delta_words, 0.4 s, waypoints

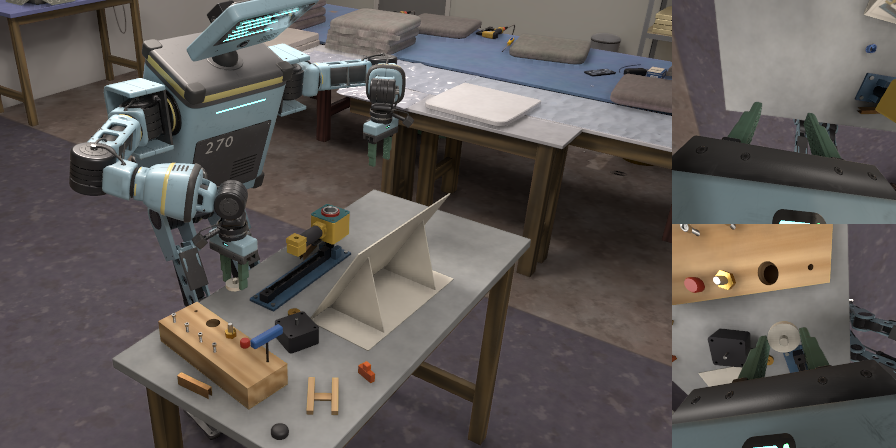R -219 909 1373, -1 100 -1, -78 0 62, 43. L 145 837 1929, 0 100 0, -64 0 -77, 60. Base. Camera 1042, 1 48 88, 100 -2 0

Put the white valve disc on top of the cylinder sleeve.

R right 82 up 26 away 119 tipaway 0 close 4 L right 0 B500500500
